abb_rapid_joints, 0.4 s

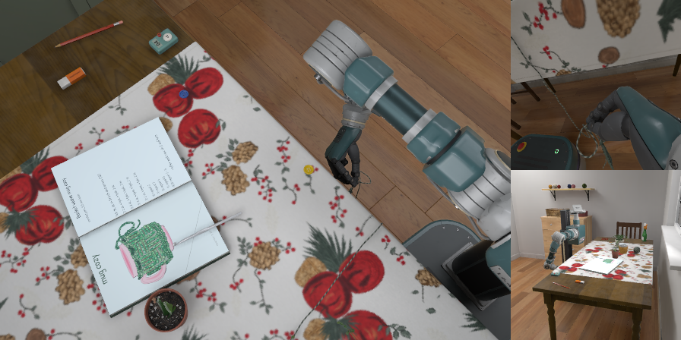R joints -45 106 -70 104 64 81 48, 106 -380 544, 12 76 -64, 99 -14 1, 0, tips 16 42 125, 23 49 125, 7 47 125, -11 43 56, -22 42 51. Torso joints 399. Camera 521 -145 1669, -19 -33 -92, -81 58 -4
MoveAbsJ [-45.2,105.7,-70.1,104.4,63.5,81.4,47.6], vmax, fine, tool0;
g_MoveTo 0.0;
Set_thumb [16.2,42.5,124.6];
Set_index [23.5,49.1,125.3];
Set_middle [7.1,46.8,124.5];
Set_ring [-10.5,43.3,55.6];
Set_little [-22.2,42.0,50.6];
Set_torso [398.9];

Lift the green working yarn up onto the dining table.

MoveAbsJ [-45.1,104.9,-69.5,103.7,63.3,80.7,47.9], vmax, fine, tool0;
Set_thumb [16.8,57.2,118.6];
Set_index [21.2,41.6,122.2];
Set_middle [5.7,40.9,121.2];
Set_ring [-10.8,43.6,55.4];
Set_little [-21.6,41.3,51.1];
Set_torso [442.8];
